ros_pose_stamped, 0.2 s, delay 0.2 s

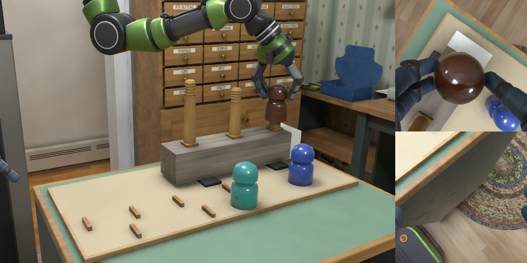R 516 -6 83, 39 43 -82, 80 -60 7, 126, tips 0 -75 146, 12 74 147, -12 74 147. L 497 664 191, -17 29 -94, 87 49 0, 47, tips 0 32 145, 12 -32 147, -12 -32 147. Base. Camera 1310 -27 433, -83 47 -32, 49 87 2
right_pose: {position: {x: 0.5158, y: -0.0064, z: 0.0830}, orientation: {x: -0.847, y: -0.436, z: -0.285, w: 0.104}}
right_gripper: {position: 0.1261}
right_thumb: {thumb_x: 0.0000, thumb_y: -0.0748, thumb_z: 0.1456}
right_index: {index_x: 0.0115, index_y: 0.0736, index_z: 0.1467}
right_middle: {middle_x: -0.0115, middle_y: 0.0736, middle_z: 0.1467}
left_pose: {position: {x: 0.4967, y: 0.6640, z: 0.1908}, orientation: {x: -0.497, y: -0.851, z: -0.085, w: 0.149}}
left_gripper: {position: 0.0466}
left_thumb: {thumb_x: 0.0000, thumb_y: 0.0318, thumb_z: 0.1452}
left_index: {index_x: 0.0115, index_y: -0.0318, index_z: 0.1468}
left_middle: {middle_x: -0.0115, middle_y: -0.0322, middle_z: 0.1468}
base: {forward: 0.0000, left: 0.0000, turn_left: 0.000}

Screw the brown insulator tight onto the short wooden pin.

right_pose: {position: {x: 0.5154, y: -0.0066, z: 0.0831}, orientation: {x: -0.847, y: -0.436, z: -0.286, w: 0.105}}
left_pose: {position: {x: 0.4934, y: 0.6625, z: 0.1901}, orientation: {x: -0.846, y: -0.505, z: -0.148, w: 0.091}}
left_gripper: {position: 0.0297}
left_thumb: {thumb_x: 0.0000, thumb_y: 0.0205, thumb_z: 0.1421}
left_index: {index_x: 0.0115, index_y: -0.0210, index_z: 0.1445}
left_middle: {middle_x: -0.0115, middle_y: -0.0220, middle_z: 0.1444}
base: {forward: 0.0000, left: -0.0002, turn_left: 0.000}
